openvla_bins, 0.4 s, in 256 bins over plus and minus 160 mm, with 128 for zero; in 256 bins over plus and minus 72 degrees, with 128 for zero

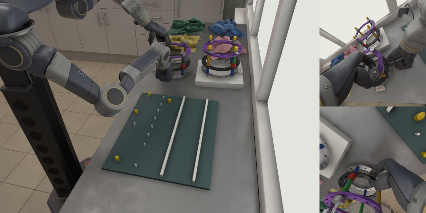R 53 -176 1176, 20 -34 92, -2 94 35, 0, tips 15 39 123, 23 54 125, 6 53 126, -10 43 56, -22 42 51. L -1 -273 1150, 4 79 62, -100 5 0, 35, tips 15 -22 124, 24 -72 125, 6 -72 125, -10 -40 66, -21 -39 59. Base. Camera 641, -4 -79 -62

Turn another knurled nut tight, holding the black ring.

128 128 128 128 128 128 0 128 128 128 128 128 128 128 128 128 128 128 128 128 128 128 128 129 129 125 67 80 95 128 128 128 128 128 128 128 128 128 128 128 128 128 128 128 128 128 128
